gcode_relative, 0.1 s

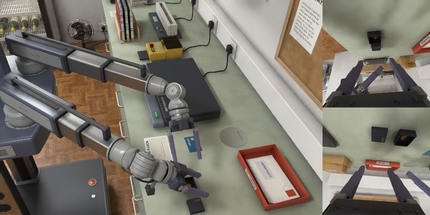R 615 -585 129, 77 1 -64, -1 100 0, 66. L 605 -467 126, 1 -76 -66, 100 0 0, 76. Camera 357 -1146 986, 17 73 -66, 98 -22 0

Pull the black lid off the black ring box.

M2
